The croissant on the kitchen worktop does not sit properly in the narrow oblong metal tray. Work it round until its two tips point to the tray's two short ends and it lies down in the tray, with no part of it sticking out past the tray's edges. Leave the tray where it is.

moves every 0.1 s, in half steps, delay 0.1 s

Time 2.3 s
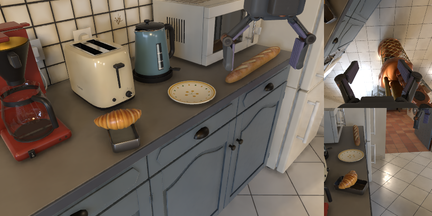C532 R539542345500600500600500496096e567483295

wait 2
Re498494499
R500502500e498488496
Re498482496
Re496480495
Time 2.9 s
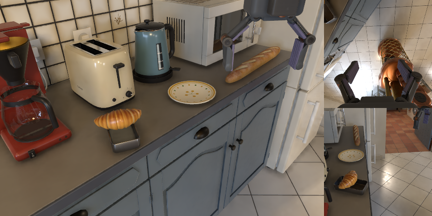C532 R539542345500600500600500496096e566481294

Re496476495
Re496472495
Re496468495
Re494468495
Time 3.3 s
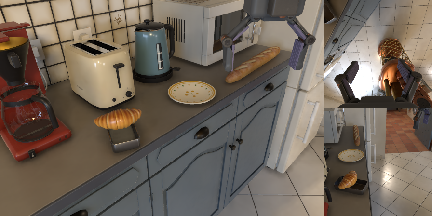C532 R539542345500600500600500496096e565475293

Re494468495
Re494468498
Re494468498
Re493472500
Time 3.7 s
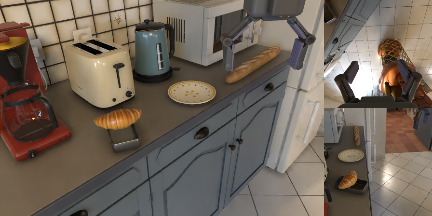C532 R539542345500600500600500496096e564468293

Re494474501
Re497478500
R500498500e497480500
Re497486500
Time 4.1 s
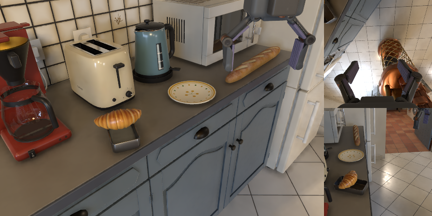C532 R539542345500600500600500496096e563464294

R501496498
Re498494499
R500498500
hold
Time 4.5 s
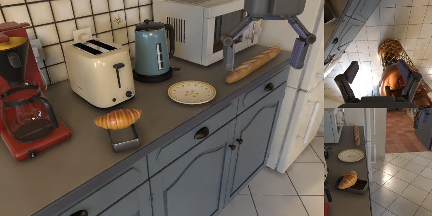C532 R539542345500600500600500496096e563462293

hold
hold
R494502505500496500500
R485508511503488500500
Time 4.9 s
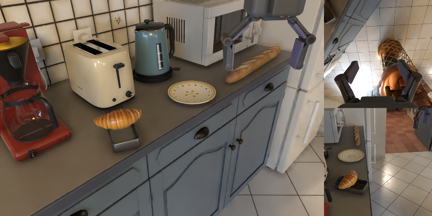C532 R538542345500600500600500497096e562463294

R472516522506478499500
R463522530508470499500
R457526535510464500500
R455528534510462500500
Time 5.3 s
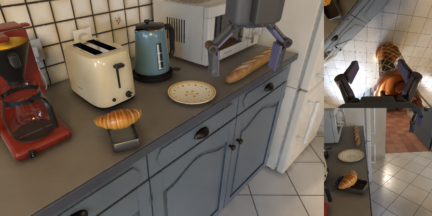C532 R531546351501600505598498517096e557466298

R457528533510464500500
R455528534512464501500
R455526534512462504500
R456526537512462504500
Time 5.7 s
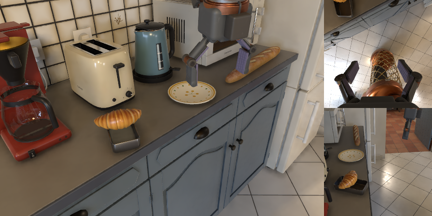C532 R521552358499599512590496543096e552471303

R455528534510464503500
R454528536509464504500
R454528536511462505500
R455526534511462505500
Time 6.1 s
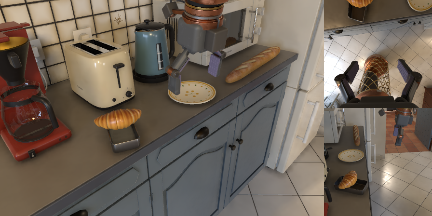C532 R512558366493598516576495565096e548476309

R455526534510462507500
R455528534510464507500
R457530533510464507500
R457528533510462507500
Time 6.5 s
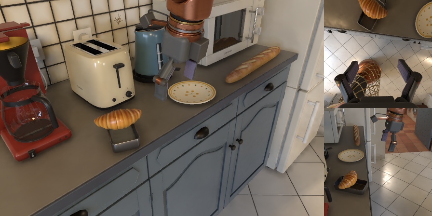C532 R502564373485597519556493582096e545481316

R457528535509462509500
R455530534507462510500
R455530532507462510500
R457528533507464510500
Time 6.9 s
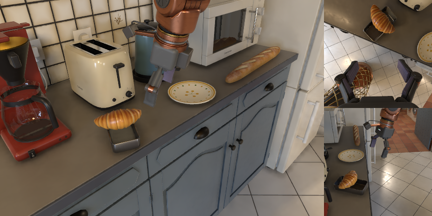C532 R493570380474595517532491594096e543488325

R457530533506464509500
R457530533506462509500
R457530533506462512500
R457534533505462511500
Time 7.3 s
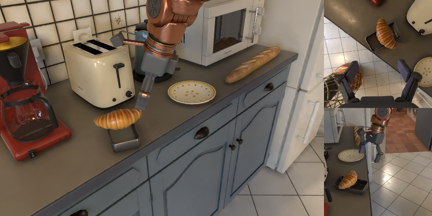C532 R483577387465593512506490599096e540498335

R458532531505462511500
R458534531503462512500
R458532531503464512500
R460536531502466511500
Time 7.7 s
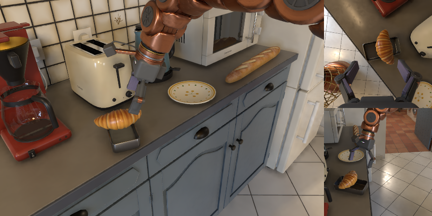C532 R474583393457590503480488597096e536513345

R466532523501474508500
R475524517501486506500
R485514511
R491510506500498503500
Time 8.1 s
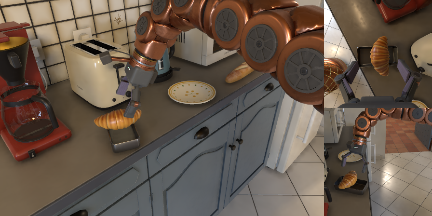C532 R469589397454589497468487594096e533527352

R496504502
hold
hold
hold
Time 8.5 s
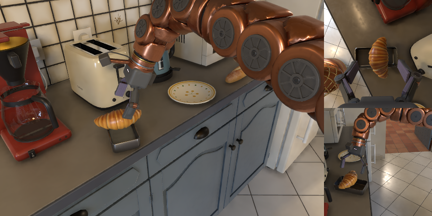C532 R468589397453588497468486594096e533528352

hold
R496518502
R489536505500498500500
R486546505
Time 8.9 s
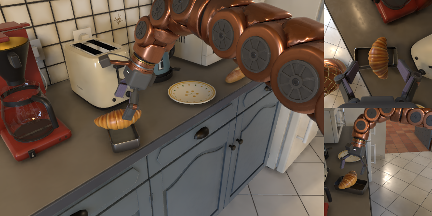C532 R467593398453588496467486594096e532531353

R490542503502498501487
R494530501
R497514500
R499504502
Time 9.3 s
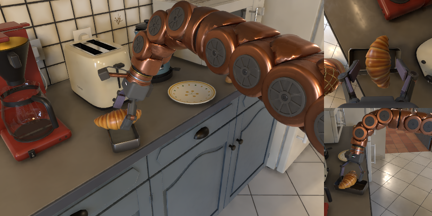C532 R465599398453588496466486593083e530536354

hold
R500500500500502500476
hold
R500498500500500500500
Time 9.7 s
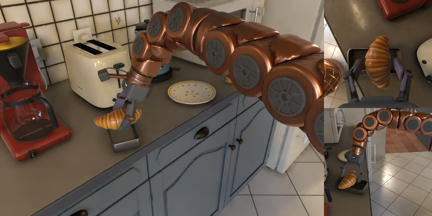C532 R465600398453588497467486593073e530536353

hold
hold
R500500500
R500500500500500500494
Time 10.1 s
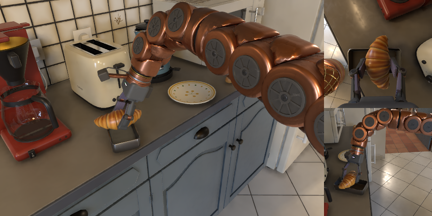C532 R465599398453588497467486593060e530536353

hold
hold
hold
hold
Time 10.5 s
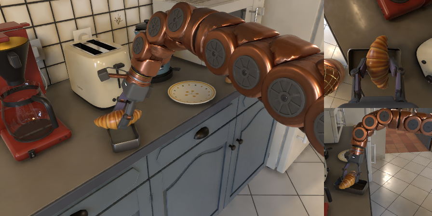C532 R465599398453588497467486593056e530536353

hold
R500498500
R500494500500502500500
R500490503500518500500
R502486501500536500500
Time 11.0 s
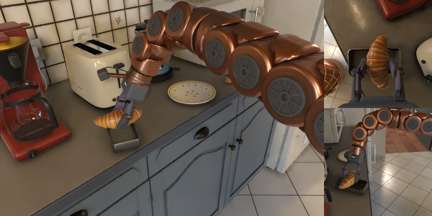C532 R465599399453588499472486595056e530534352

R500488497500550500500
R498490496500558500500
R501494496498562499500
R501496496498566499500
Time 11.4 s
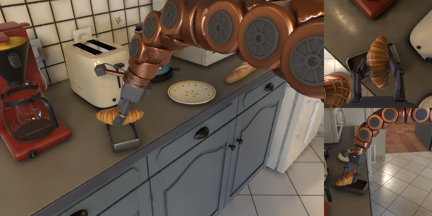C532 R465596399455588517511486598056e529522344

R499502494500566497500
R498500496501566498500
R498498496501566498500
R501500496498568499500
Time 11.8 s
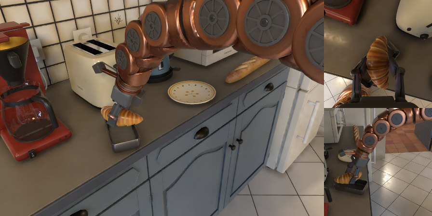C532 R465597398468588535555487583056e522518335

R501500496500568500500
R501500498501566498500
R501498498501560498500
R501500498500550500500
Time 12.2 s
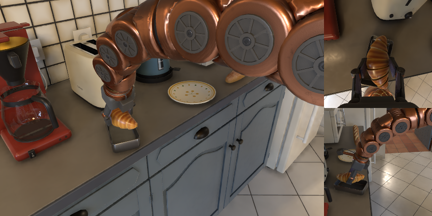C532 R465597397488588545586487549056e513521329

R503498500500534500500
R503502500500520500500
R501502498500510500500
hold
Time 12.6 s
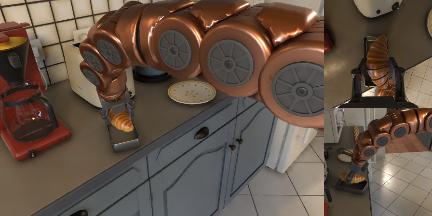C532 R465597397495588546593487533056e510524328

hold
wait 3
R499498502
hold
R500498500
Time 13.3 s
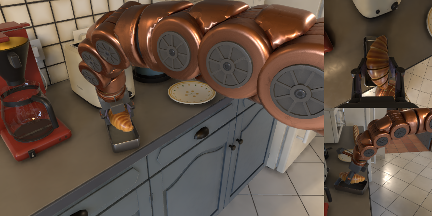C532 R465597397496588546594487533056e509524329

hold
hold
R502504501
R502508501
